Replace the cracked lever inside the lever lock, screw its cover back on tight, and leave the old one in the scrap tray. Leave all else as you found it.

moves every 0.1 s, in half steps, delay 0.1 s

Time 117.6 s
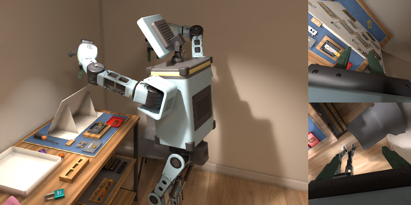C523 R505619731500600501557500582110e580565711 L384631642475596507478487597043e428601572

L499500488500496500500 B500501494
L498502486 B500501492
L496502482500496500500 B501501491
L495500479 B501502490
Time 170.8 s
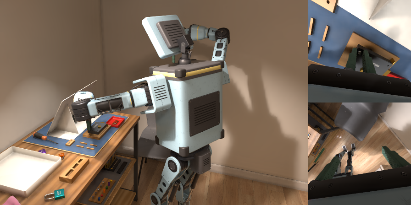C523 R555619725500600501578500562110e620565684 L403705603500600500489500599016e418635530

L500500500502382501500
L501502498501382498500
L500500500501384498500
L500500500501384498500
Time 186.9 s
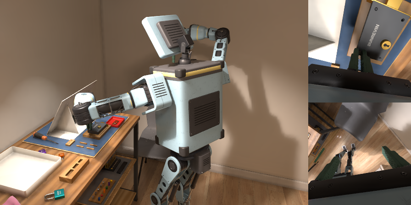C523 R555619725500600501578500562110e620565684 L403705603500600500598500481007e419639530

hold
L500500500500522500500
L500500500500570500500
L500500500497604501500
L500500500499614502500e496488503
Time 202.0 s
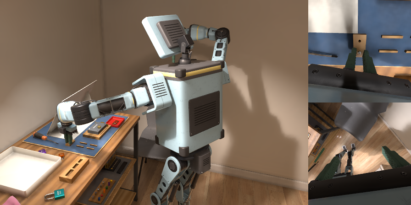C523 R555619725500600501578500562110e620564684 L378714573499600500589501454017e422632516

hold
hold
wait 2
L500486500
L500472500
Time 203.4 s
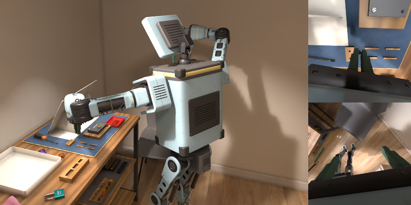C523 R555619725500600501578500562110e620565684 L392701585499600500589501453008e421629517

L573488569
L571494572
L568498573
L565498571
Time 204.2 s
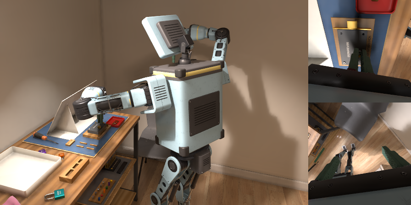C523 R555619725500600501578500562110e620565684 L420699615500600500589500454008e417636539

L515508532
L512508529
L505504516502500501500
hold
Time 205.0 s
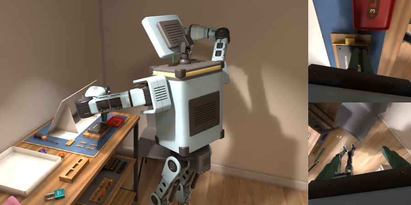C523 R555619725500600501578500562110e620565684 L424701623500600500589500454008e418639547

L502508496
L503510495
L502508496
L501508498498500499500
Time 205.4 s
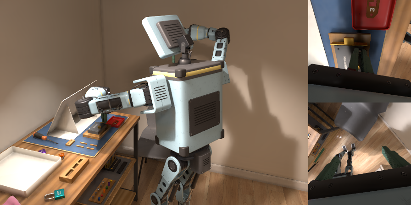C523 R555619725500600501578500562110e620565684 L424703622500600500589500453008e418639547

L500510500
L500510500
L500508500
L500500500
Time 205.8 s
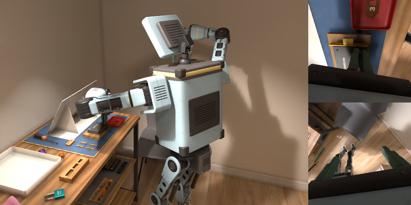C523 R555619725500600501578500562110e620565684 L424705622500600500589500453008e418640547

hold
hold
hold
hold
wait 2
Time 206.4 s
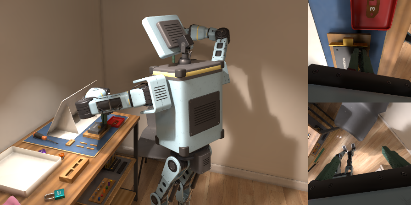C523 R555619725500600501578500562110e620565684 L424705622500600500589500454008e418640547

L500502500
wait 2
L500502500500550500500
L500502500499598502500
L498502499499614502500
L498502499499616502500
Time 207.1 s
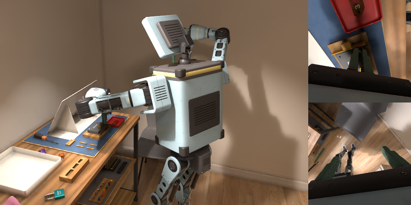C523 R555619725500600501578500562110e620565684 L424705622500600500557500418008e418639547

L500502500499618502500
L500502500497618501500e497486501
L501502498497616501500
L501502498500616500500
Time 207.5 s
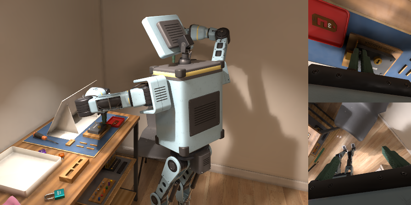C523 R555619725500600501578500562110e620565684 L424705622500600500472500404008e417638547

L498504499500616500500
L498504499497616501500
L500504500497616501500
L500504500499616502500e496488503
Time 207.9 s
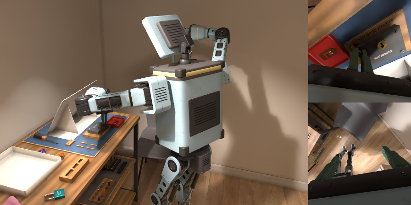C523 R555619725500600501578500562110e620564684 L424704622500600500408500462008e417636547

L498504499499618502500
L499502497497618501500
L499500497497616501500
L499500497497616501500
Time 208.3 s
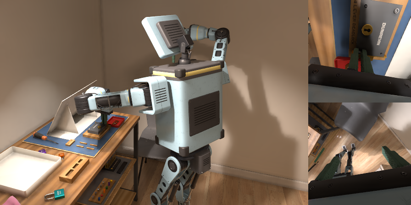C523 R555619725500600500578500562110e620565684 L424705622500600500412500548008e416634548

L499500497497616501500
L499500497497616501500
L499500497497616501500e499488502
L500500496497616501500
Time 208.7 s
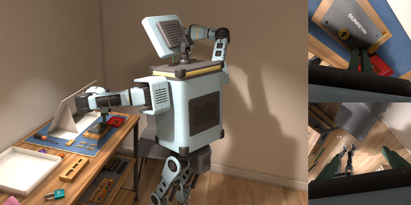C523 R555619725500600500578500562110e620565684 L424705622500600500482500598008e416633548

L500500496497616501500
L500500496497616501500
L500500496497616501500
L500500496497614501500
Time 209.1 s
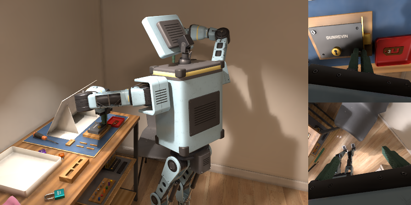C523 R555619725500600500578500562110e620564684 L424705622500600500565500576008e416632548

L500500496497602501500e498488504
L500500496497584501510
L500500496497548501508
L499500497499516502500
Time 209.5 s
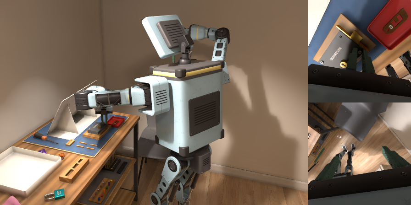C523 R555619725500600500578500562110e620564684 L424705622500600500599500516018e416630549

hold
L499500502500492500500
L499500502501450498500
L500500500501406498500
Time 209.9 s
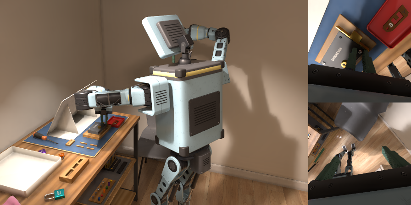C523 R555619725500600501578500562110e620564684 L424705622500600500598500520016e416630549

L500500500501386498500
L500500500502384501500
L500500500502384501500e500500500
L500500500501382498500
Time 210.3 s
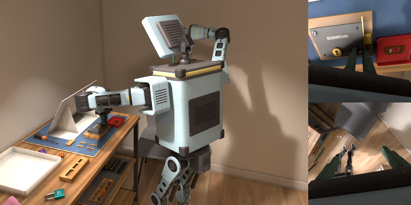C523 R555619725500600501578500562110e620564684 L424705622499600500549501587016e416632548

L500498500503382499500
L501502498503384499500
L500500500503384499500
L500500500501384498500e500504500
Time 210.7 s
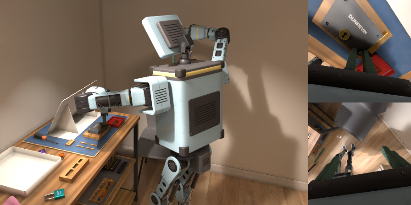C523 R555619725500600501578500562110e620564684 L424705622500600500463500593016e416633548

L501500503501384498500
L502500501503384499500
L500500500503384499500
L498500499501384498500e500504500
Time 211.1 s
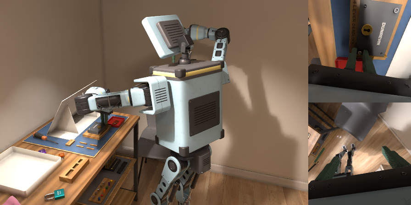C523 R555619725500600500578500562110e620565684 L424705622500600500404500530016e417635548

L500500500501384498500
L501500503500382500500
L500500500500382500500
L501502498503384499500e501504498
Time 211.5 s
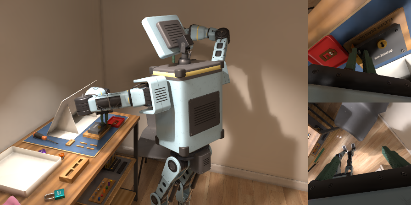C523 R555619725500600501578500562110e620565684 L424705622500600500417500444016e417636547

L500500500503384499500
L500500500501384498500
L500500500501384498500
L499500502500384500500
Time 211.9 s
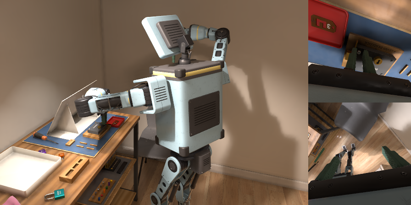C523 R555619725500600501578500562110e620565684 L424705622500600500492500400016e417638547

L500500500500384500500e502504501
L502500501503386499500
L500500500503398499500
L500502500501416498500
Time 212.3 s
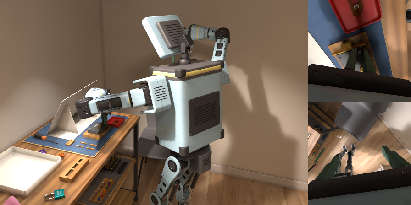C523 R555619725500600501578500562110e620565684 L424705622500600501571501429016e418639547

L500500500500452500500
L500498500500484500500
L500500500
hold
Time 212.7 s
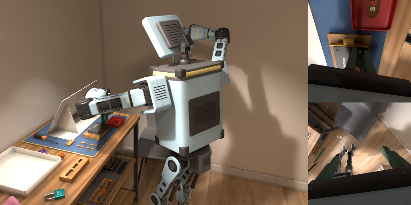C523 R555619725500600501578500562110e620565684 L424705622500600500589500454016e418641546

L500502500500502500484
hold
L500502500500500500500
hold
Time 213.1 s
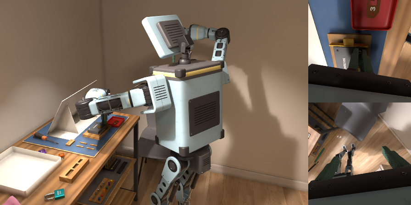C523 R555619725500600501578500562110e620565684 L424705622500600500588500453008e418641546

L500502500500508500500
L500502500499550502500
L500502500497594501500
L500502500497612501500e496486503
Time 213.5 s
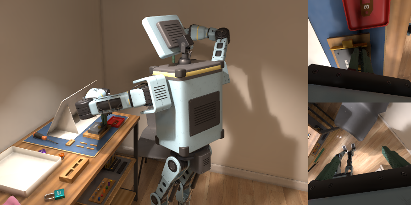C523 R555619725500600501578500562110e620565684 L424705622500600500574500432007e418641547

L501502498499616502500
L501502498499618502500
L501502498497618501500
L501502498497616501500
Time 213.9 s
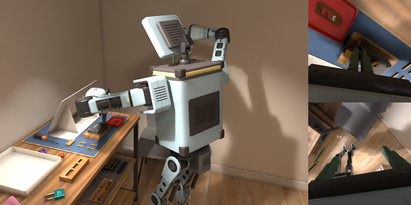C523 R555619725500600500578500562110e620565684 L424705622499600501494501400007e417638547

L501504498497616501500
L502504496497616501500e496488503
L500504496497616501500
L500504496497618501500
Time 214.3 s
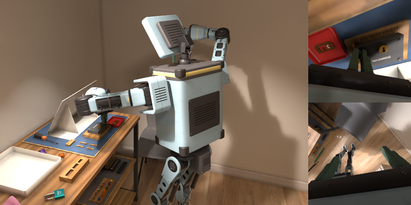C523 R555619725500600500578500562110e620565684 L424705622500600501419500442007e417636547

L500504496496618503500
L500504496496616503500
L500504496497616501500
L498504495497616501500e499488502
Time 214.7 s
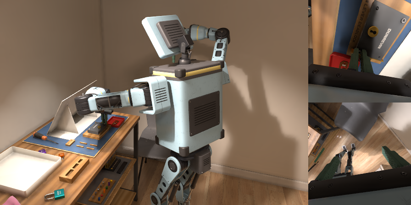C523 R555619725500600500578500562110e620565684 L424705623500600501404499528007e417635548

L498504495496616503500
L498504495496616503500
L497504496496616503500
L497504496497616501500
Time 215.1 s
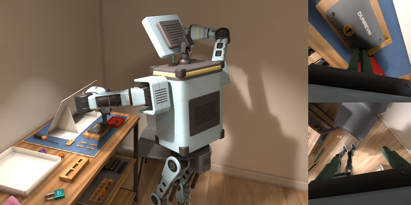C523 R555619725500600500578500562110e620565684 L424705622500600501461499592007e416633548

L497504496497616501500
L497504496496616503500e498488504
L497504496496616503500
L497504496496616503500
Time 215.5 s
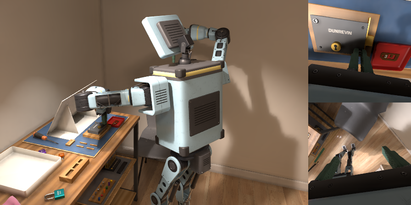C523 R555619725500600501578500562110e620565684 L424705622500600501547499588007e416632548

L497504496496614503500
L497504496497602501500
L497504496497584501510
L497504496499548502508
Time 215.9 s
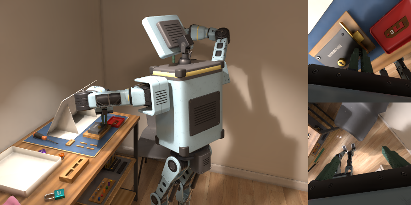C523 R555619725500600500578500562110e620565684 L424705622500600501596499526007e416630549

hold
L500500500
L502498501500492500500
L501498503500450500500
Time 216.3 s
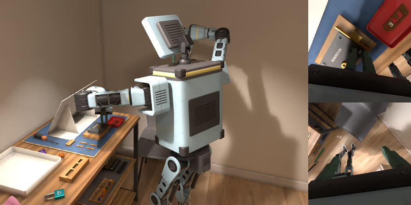C523 R555619725500600501578500562110e620565684 L424706622500600501599500514015e416630548

L500500500500406500500e501500503
L498502499501388498500
L499500502503384499500
L500500500501384498500
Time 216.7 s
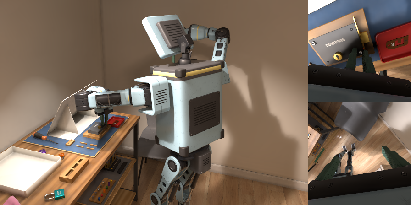C523 R555619725500600501578500562110e620564684 L424706622500600500567500574015e416631548

L500500500503384499500e500504500
L500502500503382499500
L500500500503382499500
L500500500501384498500
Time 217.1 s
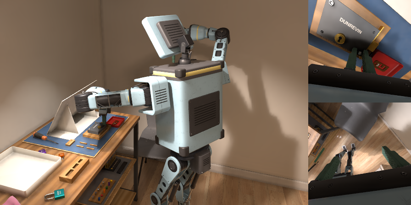C523 R555619725500600501578500562110e620565684 L424706622500600500484500599015e416632548

L500500500501384498500e500504500
L500500500503384499500
L500500500503384499500
L500500500503384499500
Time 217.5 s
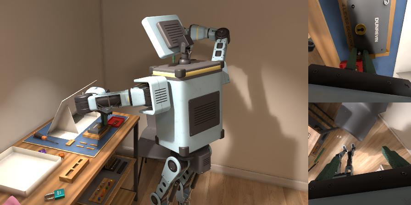C523 R555619725500600500578500562110e620565684 L424706622500600500413500550015e416634548

L500500500501384498500e502504501
L502500501501384498500
L502500501503382499500
L501502498501382498500
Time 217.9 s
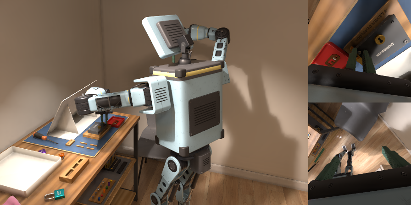C523 R555619725500600501578500562110e620564684 L424705622500600500407500464015e417635547

L500500500501384498500e500504500
L499500502500384500500
L500500500500384500500
L500500500503384499500
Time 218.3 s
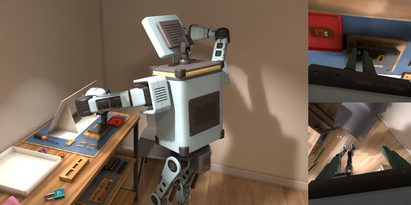C523 R555619725500600501578500562110e620565684 L424706622500600500470500405015e417637547

L500500500503384499500
L500500500501384498500e503504499
L500500500501386498500
L500500500503398499500
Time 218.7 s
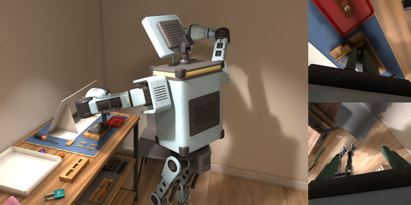C523 R555619725500600501578500562110e620565684 L424705622500600500555500416015e418639547

L502504501501416498500
L499500502500452500500
L500500500500484500500
hold
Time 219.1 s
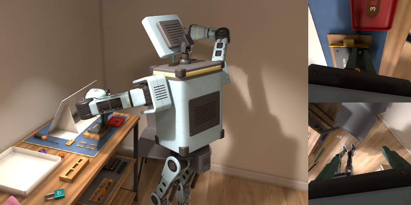C523 R555619725500600501578500562110e620564684 L424706622500600500589500454015e418641547

hold
L500498500500502500484
hold
L500498500
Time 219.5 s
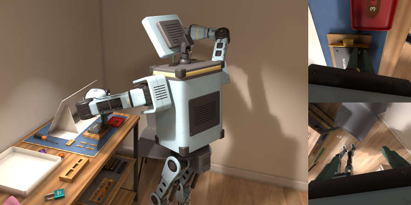C523 R555619725500600501578500562110e620564684 L424706622500600500589500453008e418641546

L500498500500508500500
L500498500499548502500
L500498500499594502500e495488502
L500498500497614501500
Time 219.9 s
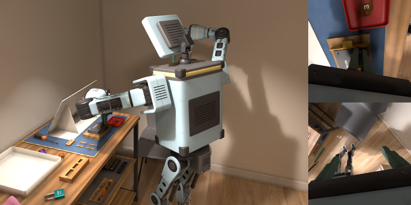C523 R555619725500600501578500562110e620564684 L424706622500600500574500432008e418641547

L500498500497616501500
L501498498499616502500
L501500498499616502500
L501500498497616501500e497486501
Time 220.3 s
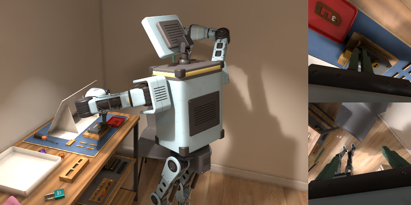C523 R555619725500600501578500562110e620565684 L424706622500600501494501400008e417639547

L501500498497616501500
L501500498497616501500
L499500497497616501500
L499500497499616502500
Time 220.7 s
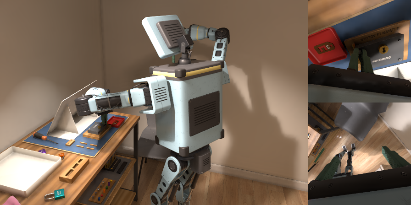C523 R555619725500600500578500562110e620565684 L424706622500600500418500442008e417636547

L499500497499616502500
L499500497496618503500e498486504
L499500497496618503500
L497500496497616501500
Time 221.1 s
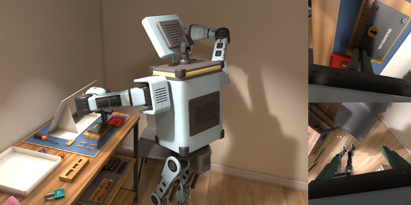C523 R555619725500600501578500562110e620565684 L424706622500600501404500528008e417635548

L497500496497616501500
L497500496499616502500
L497500496498616504500
L497500496496616503500e498488504
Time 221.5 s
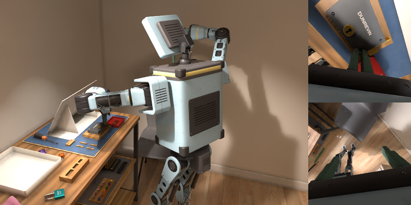C523 R555619725500600500578500562110e620564684 L424706622501600501461499592008e417634548

L497500496496616503500
L497500496497616501500
L497500496497616501500
L497500496496616503500
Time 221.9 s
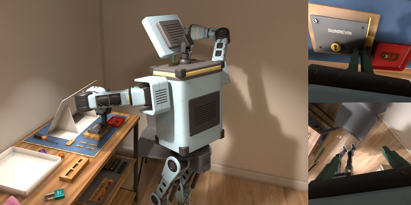C523 R555619725500600500578500562110e620564684 L424706622501600500547499588008e416632548

L497500496498614504500
L497500496499602502500e498490504
L497500496497582501510
L497500496497548501508
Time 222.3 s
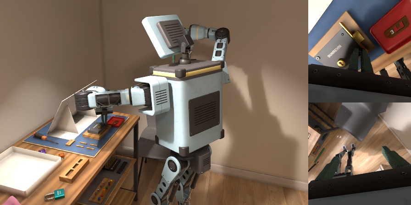C523 R555619725500600500578500562110e620564684 L424706622500600501596500526008e416630548

L498498499
hold
L502500501500492500500
L500500500500450500500
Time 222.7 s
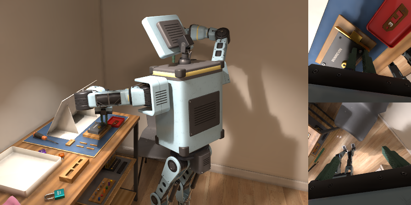C523 R555619725500600501578500562110e620565684 L424705622500600500599500514016e416630549

L500500500502406501500
L499500502503388499500
L500500500501384498500e500502500
L500500500501382498500
